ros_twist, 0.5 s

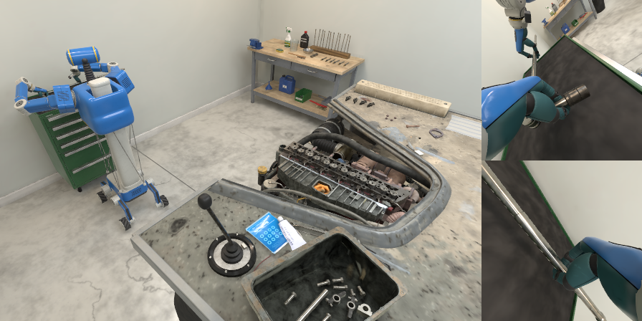R 687 -86 59, 1 -28 -96, 100 5 -1, 0, tips 16 40 122, 21 49 125, 7 46 122. L 616 252 27, -1 0 -100, -19 98 0, 0, tips 16 -48 123, 22 -53 125, 5 -46 123. Base. Camera -2207 674 1137, 56 -56 -61, -71 -71 0

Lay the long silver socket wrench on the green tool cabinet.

right_twist: {linear: {x: 0.004, y: 0.005, z: -0.079}, angular: {x: 0.00, y: 0.00, z: 0.00}}
right_gripper: {position: 0.000}
right_thumb: {thumb_x: 0.007, thumb_y: 0.000, thumb_z: 0.000}
right_index: {index_x: 0.000, index_y: 0.000, index_z: 0.000}
right_middle: {middle_x: 0.000, middle_y: 0.000, middle_z: 0.000}
left_twist: {linear: {x: 0.001, y: 0.004, z: -0.070}, angular: {x: 0.00, y: 0.01, z: -0.04}}
left_gripper: {position: 0.000}
left_thumb: {thumb_x: -0.014, thumb_y: 0.051, thumb_z: 0.031}
left_index: {index_x: 0.005, index_y: -0.051, index_z: 0.033}
left_middle: {middle_x: 0.001, middle_y: -0.016, middle_z: 0.010}
cmd_vel: {linear: {x: 0.000, y: 0.000}, angular: {z: 0.000}}
